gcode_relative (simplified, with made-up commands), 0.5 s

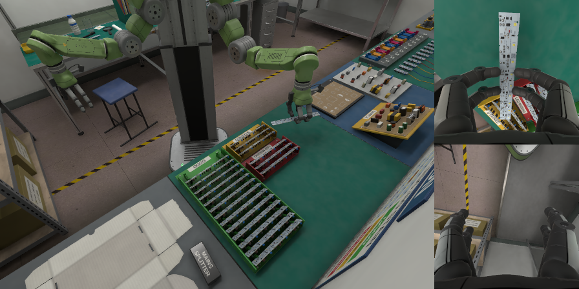R 277 -475 153, 0 0 -100, 67 74 0, 126, tips 18 -74 147, 18 74 147, -18 74 147, -18 -74 147. L 430 470 90, 10 8 -99, 99 12 11, 19, tips 18 18 130, 18 -17 130, -18 -17 130, -18 17 130. Base. Camera 1126 112 736, -67 1 -74, 6 100 -4

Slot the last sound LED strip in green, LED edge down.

T1 G91 G1 X0.1 Y-0.3 Z-0.2
T2 G91 G1 X47.3 Y-110.3 Z1.0 A13.6 B1.9 C-39.6 S3.9
